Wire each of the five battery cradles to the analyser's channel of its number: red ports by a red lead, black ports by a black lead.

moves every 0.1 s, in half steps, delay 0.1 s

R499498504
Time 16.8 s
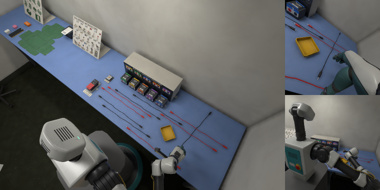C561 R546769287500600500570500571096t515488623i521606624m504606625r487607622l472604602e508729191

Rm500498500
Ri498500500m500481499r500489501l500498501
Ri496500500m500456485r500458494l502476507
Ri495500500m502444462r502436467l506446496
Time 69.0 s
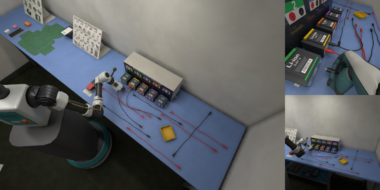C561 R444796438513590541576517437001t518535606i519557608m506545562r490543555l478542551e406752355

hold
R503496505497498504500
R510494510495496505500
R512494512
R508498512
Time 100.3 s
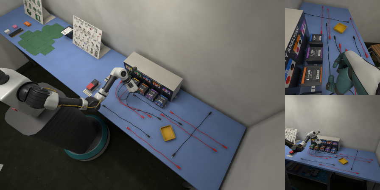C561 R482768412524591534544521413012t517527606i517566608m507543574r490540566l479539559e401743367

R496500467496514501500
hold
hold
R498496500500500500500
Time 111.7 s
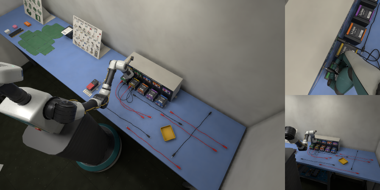C561 R460772461471570565565564459001t517535606i518557608m507545562r490542556l478542551e416745374

hold
R498492500505504497500t504520488i505480485r500501500
R498490502507508495500t504521487i505479484
R497492504507506495500t504523486i506478483
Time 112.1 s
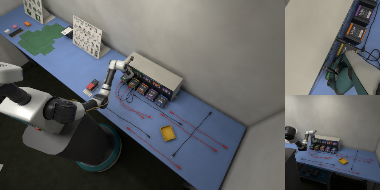C561 R460772461474569567565564459001t518535606i518557608m507545562r490543556l478542551e415746373

R501492506i505478483
R503492509
R505492509
R505492509
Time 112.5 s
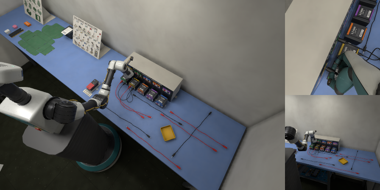C561 R461772462475569568565564459000t518536606i518557608m507545562r490543556l478542551e415745373

R504492511
R506492511
R506490513
R506490513
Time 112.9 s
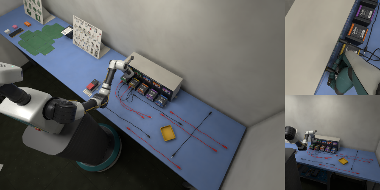C561 R462772463475569568565564459000t517536606i518557608m507545562r490543556l478542551e415744374

R507490517i506477481
R509490520
R510488522t505522485i506477483
hold
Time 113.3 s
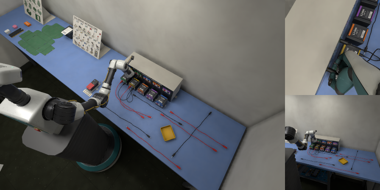C561 R462771463475569568565564459000t515536606i518558609m507545562r490543556l478542551e416743376

R507490519
R500492510507506495500
R496496501512510492500
R496496499511508494500
